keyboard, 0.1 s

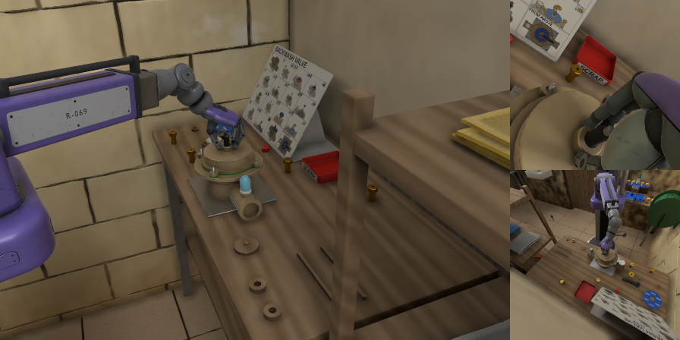R -98 549 1128, -1 100 1, 97 0 23, 24, tips 14 27 122, 22 66 123, 6 65 123, -8 29 64, -17 31 56. Base. Camera 694, -2 49 87, 100 4 0

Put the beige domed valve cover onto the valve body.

> thumb -1 -1 0 ring -1 1 0
